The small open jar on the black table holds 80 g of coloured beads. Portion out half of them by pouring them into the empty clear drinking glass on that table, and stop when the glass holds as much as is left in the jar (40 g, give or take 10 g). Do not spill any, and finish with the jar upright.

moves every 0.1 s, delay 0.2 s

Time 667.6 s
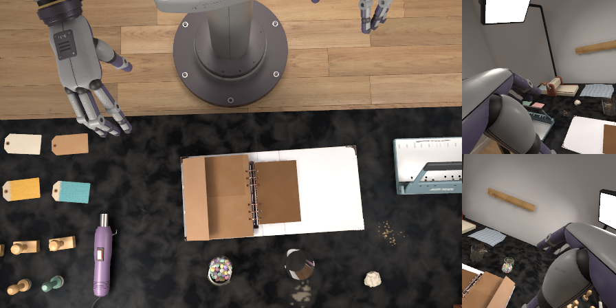C584 R456667298534590472502469405106t516488636i528615637m506616638r482616634 L554676341496583445432538562105t517512636i528385637m506384638r482384634

hold
R500504495500500499500 L502504494500500501500
R500510487500500498500 L504510484499501502500
R501517478501501497500m500499500r500499500 L506515473498501503500
R501522472501502496500 L508519465498501505500
R501526467501501495500t500503501i500498501 L509523459498502506500
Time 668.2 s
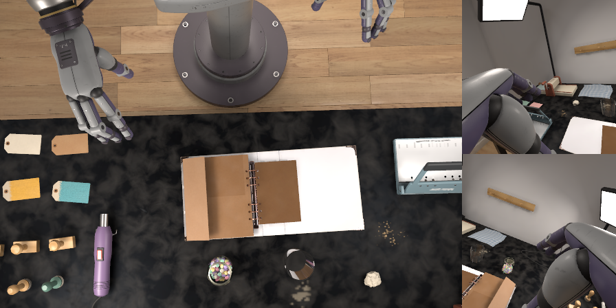C584 R456671293536589472501470405106t516488636i528615637m505616638r482616634 L555680335493582444431537562105t517512636i528385637m506384638r482384634

R500526466501501494500t500508502i500496501m500498500r500499500 L509524458497502506500
R500526466501502494500t500503501i500498501m500499500 L509523459497501505500
R500524469501502495500t500498500i500501500 L509521461497501505500
R500524469501501495500t500497499i500501500m500499500r500499500 L508522462497502506500
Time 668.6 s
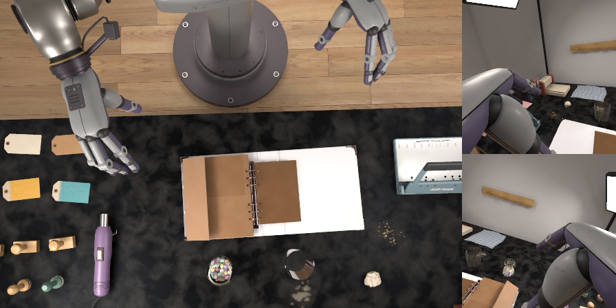C584 R457683279543586473497472404103t517493637i528612638m506614638r483614634 L559690317485580442430533563105t517512636i528385637m506384638r482384634

R500524470501501494500 L508521463497502506500
R500524469501500494500i500499500r500499500 L508522461497501506500
R501525468502500493500m500499500 L507523459497501507500
R502528466502501492500t500501501i500499500m500498500r500499500 L507525456496502507500
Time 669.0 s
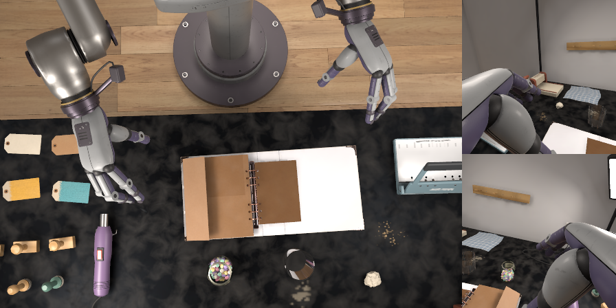C584 R458693266549583473493473404106t517490636i528612638m506613638r483613634 L562700300476576440429529564105t517512636i528385637m505384638r482384634

R502528465501502492500m500499500 L508525456496502508500
R502529465501502492500t500502500i500498500m500498500r500498500 L508526455496502508500
R504529466501502492500t500506502i500497501 L508526456495502508500
R504530465501502491500t500500501i500499500 L506527455495502509500
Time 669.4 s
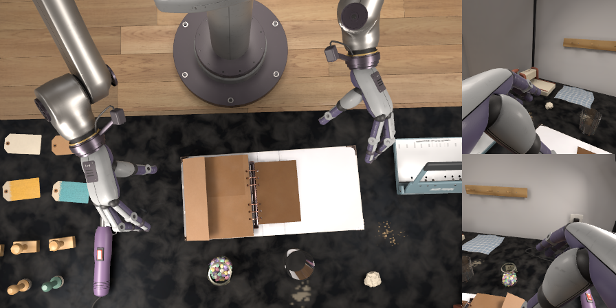C584 R460705251558577475488478403104t517491636i528611638m505612638r483612634 L565711281465570438428523566105t517512636i528385637m505384638r482384634

R504529467501503491500t500502500i500498500m500499500r500499500 L505525456495502510500
R504531466502503490500t500510502i500493501m500496500r500498500 L505527454495503511500
R507531467502503489500t500501500i500499500m500498500 L504527456494503511500
R507533467502503488500t500505501i500496500m500497500 L503529455494503512500
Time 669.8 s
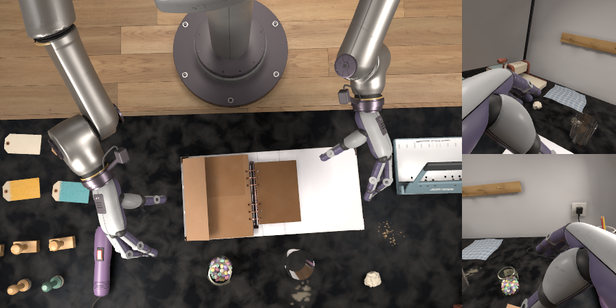C584 R463718236568569476483483403097t517495637i528607639m505610638r483610634 L567723262453561436428516568105t517512636i528385637m506384638r482384634

R509533469502503487500t500492498i500503499m500501500 L501529456493503514500
R511532471503503486500t500496499i500501500m500499500 L498528459493504515500
R512529476503504486500i500503500m500501500 L496526465493504515500
R512525482503504486500i500501500 L494522473493504515500
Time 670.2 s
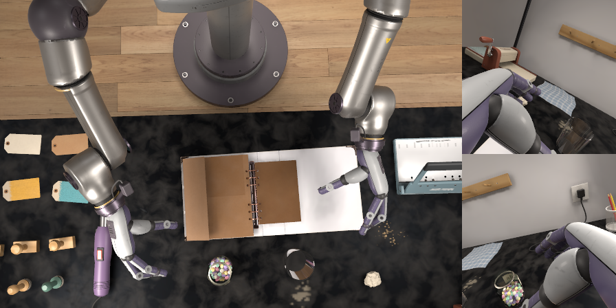C584 R467732223579557476477491403097t517494637i528607638m506608638r483609634 L567735244439545435430507571105t517512636i528385637m506384638r482384634

R510518488502503489500 L493515482494503513500
R508513493501502492500 L494511488495502510500
R505506497500502495500 L496505494
R502502499500501498500 L499502498498500502500
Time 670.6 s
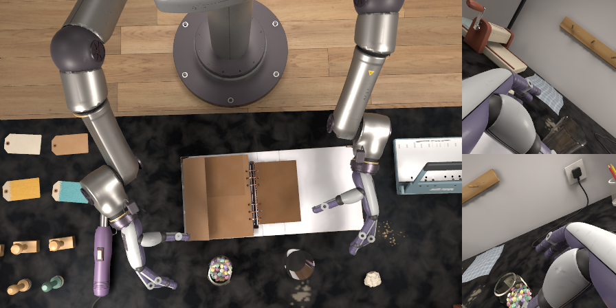C584 R472740217586544474472499404098t517494637i528608638m506608638r483609634 L564742235429528435433500574105t517512636i528385637m505384638r482384634

hold
L500500500500500500500
hold
hold
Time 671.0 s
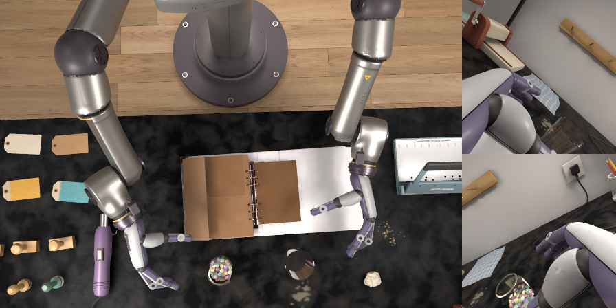C584 R473741217587542474471500404098t517494637i528608638m506609638r483609634 L564742234428526435433500574105t517512636i528385637m505384638r482384634

hold
R500501500
hold
R499501500
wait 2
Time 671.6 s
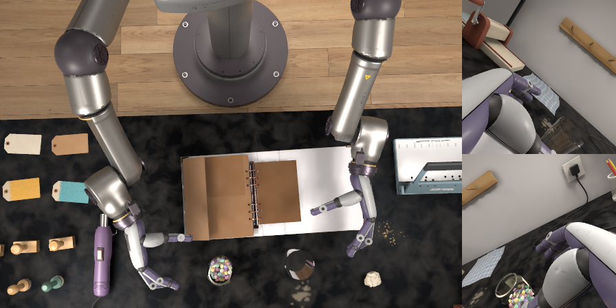C584 R473741217587542474471500404098t517494637i528608638m505609638r483609634 L564742234428526435433500574105t517512636i528385637m506384638r482384634

hold
R508505498 L493503494
R517510495 L486507488
R524514493 L480510483
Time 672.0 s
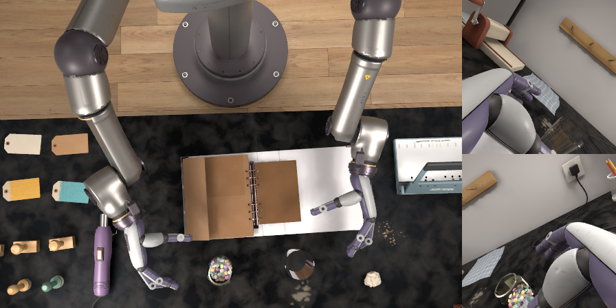C584 R474742216587542474471500404098t517494637i528608638m505609638r483609634 L563743233428526435433500574105t517512636i528385637m505384638r482384634

R528515492 L477510480
R531516491 L474511478
R530516491 L475510477
R527515492 L478509479
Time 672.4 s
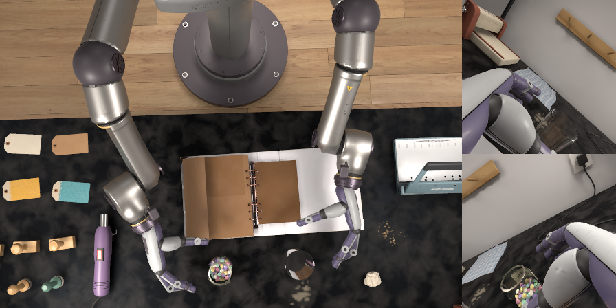C584 R485748213587542474471500404098t517494637i528608638m506609638r483609634 L553747225428526436433500574105t517512636i528385637m505384638r482384634

R522511493 L482507484
R517508495 L486505488
R511506496 L491504492
R506502498 L497502496
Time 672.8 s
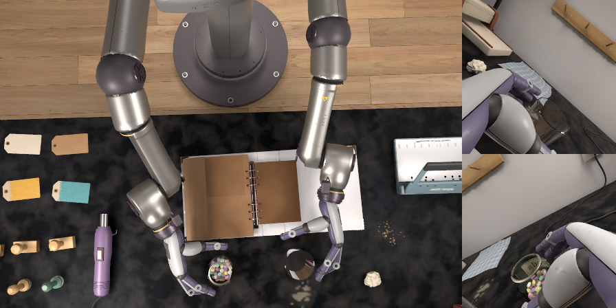C584 R495753210587542474471500404098t517494637i528608638m505609638r483609634 L544750218428526436433500574105t517512636i528385637m506384638r482384634

L499500498
hold
Rt500502500i500499500m500497500r500497500 Lt500498501i500503501m500503500r500503500
R500500500t500507500i499493500m500491500r501492500 Lt500492501i499508501m500508500r501508500
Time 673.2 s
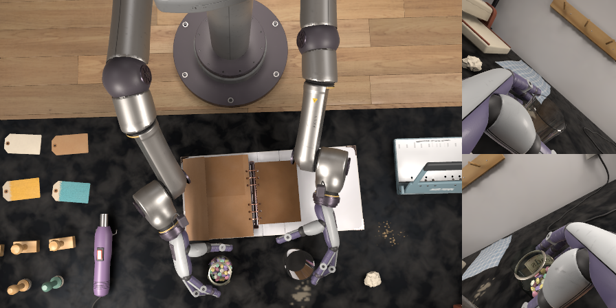C584 R497754210587542474471500404098t517494637i528608638m506609638r483609634 L544751217428526435433500574105t517512636i528385637m506384638r482384634

Rt500511500i499490500m500488500r501488500 Lt500489501i499511501m500512500r501512500
Rt500510499i499490499m500488500r501488500 Lt500487500i499511500m500512500r501512500
Rt500509499i499491499m500488500r501488500 Lt500489500i499510499m500512500r501512500
Rt500510500i499490500m500488500r501488500 Lt500489500i500505500m500512500r501512500
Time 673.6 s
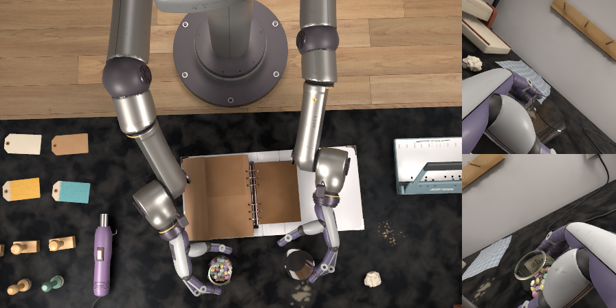C584 R497754210587542474471500404077t517504637i527598638m505597638r484597634 L544751217428526435433500574088t517501637i527397639m505396638r483396634

Rt500512500i499487500m500501500r501489500 Lt500487500i500495500m500512500r501512500
Rt499500500i500499500m500501500r500496500 Lt500493500i500497500m500507500r501507500
Rt500508500i500498500m500497499r500498500 Lt500496500i499506500m500499500r500501500
Rt501518498i500493499m500492499r500498499 Lt500487499i499515500m500501499
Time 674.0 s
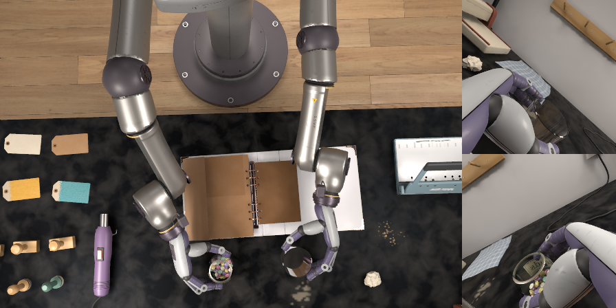C584 R497754210587542474471500404063t517511637i526589638m505592638r485587634 L544751217428526435433500574069t517489637i527398638m506408638r485410634

Rt501525497i499488499m500492499r500496499 Lt501477497i499518499m500505498
Rr500495499 Lm500508498
Rt501526496i499486498m500489498 Lt502476496i499516498m500511498r500503500
Lm500512499r500505500
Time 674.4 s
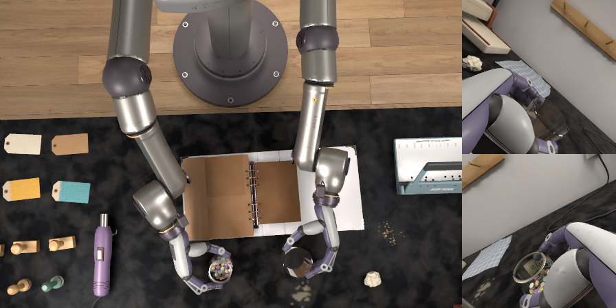C584 R497754210587542474471499404058t517514637i526587638m505589638r485586634 L544751217428526435433500574063t517485637i526406638m506407637r485408634

Li499516499r500504500
Rt500526495
hold
hold
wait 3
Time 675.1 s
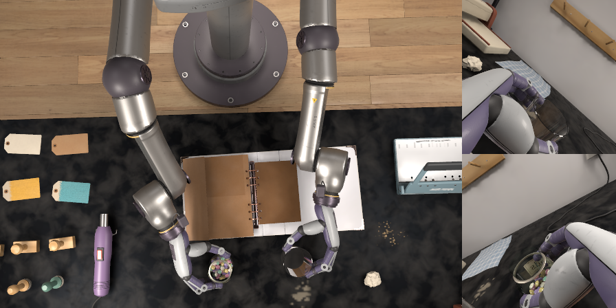C584 R497754209587542474471500404057t517514637i526586638m505588638r485586634 L544751217428526435433500574062t517486637i526407638m506408638r485410634

R500499500
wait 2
R502491501 L500495501
R504482502 L499491504500501500500
R508472505498500503500 L496486510500502500500
R511469508496500506500 L494485516500503500500
R514467510493500510500 L493486520500505500500t502475496r500503499
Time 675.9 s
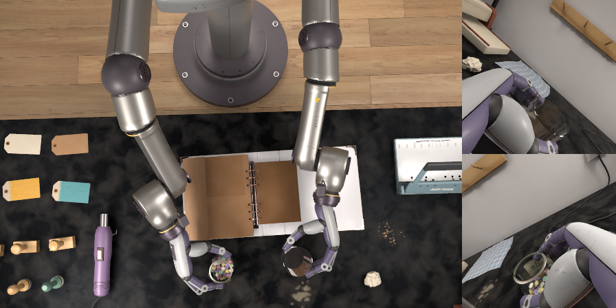C584 R498749210587542473471499404057t517514637i526586638m505588638r485586634 L543749218428526436434500575062t517486637i526407638m506408638r485411634

R515473510491500513500 L493492521500506500500
R515478510489499515500 L494495520500506500500
R514483509489500515500 L494496517500506500500
R514485509489500515500 L495498515501506500500
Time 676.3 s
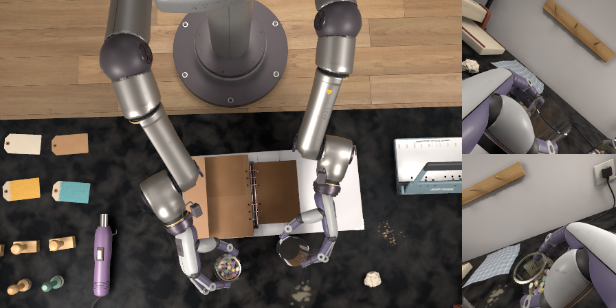C584 R503737214579552468472483405057t517513637i526586638m505588638r485586634 L540744227424526440438500579061t517486637i526408638m506408638r485413633

R514486510490500515500 L495499514501506500500
R514487510490500516500 L496499512500505500500
R514487509489500516500t502528495i499486498m500489498r500496500 L496499510500505500500
R514490510490499515500 L497499508500505500500
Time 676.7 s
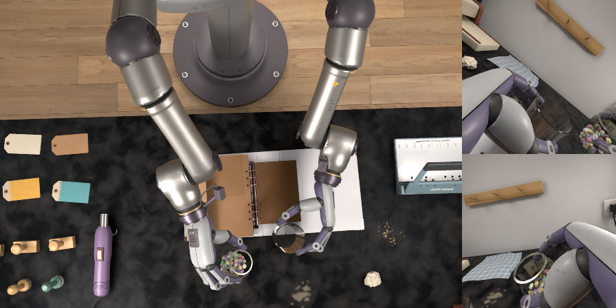C584 R509731218566562458478462410057t517513637i526586638m505588638r485586634 L538743233419526447445500584061t517486637i526408638m505408638r485413633

R514491510490499515500 L498500507500504500500
R515491510489500515500 L499500505500503501500
R514493509489500514500 L499500503500503501500
R514495509489500515500 L500500502500502500500
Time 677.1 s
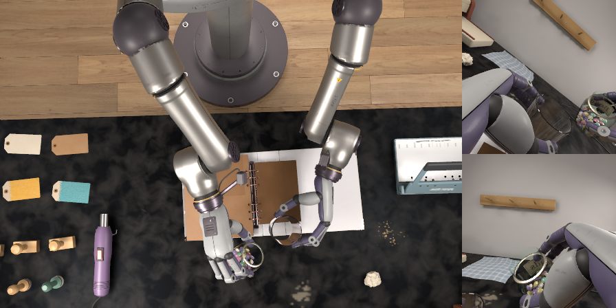C584 R514727222551568447488444418057t517513637i526586638m505588638r485586634 L536743237416526452450500587061t517486637i526408638m505408638r485413633

R514497509489500515500
R513498510490499515500
R512499509490499515500
R511501508489500514500
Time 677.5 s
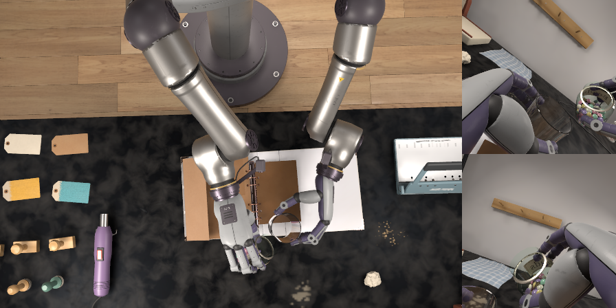C584 R520725225536567436502430428057t518513637i526586638m506588638r485586634 L536743238415526454452500588061t517486637i526408638m505408638r485413633

R511503507489500514500t500528495r500496499
R508502506490500515500
R507501505490500515500
R505500503490500513500
